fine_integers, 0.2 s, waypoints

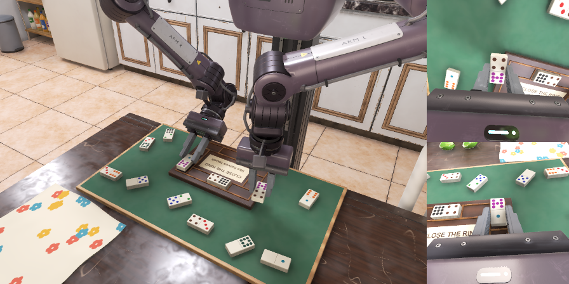R 392 -90 812, 87 1 -50, 1 -100 0, 27. L 426 133 831, 0 0 -100, 18 -98 0, 27. Base. Camera 948 323 1354, -69 -42 -58, -52 85 0
39242,-9050,81212,-27160,-78,-15660,2683,42608,13269,83063,-31254,-2775,41,2695,0,0,0

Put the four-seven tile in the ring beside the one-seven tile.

39242,-9087,81099,-27166,-74,-15615,0,42610,13249,83087,-31265,-2778,46,21,13,11,2
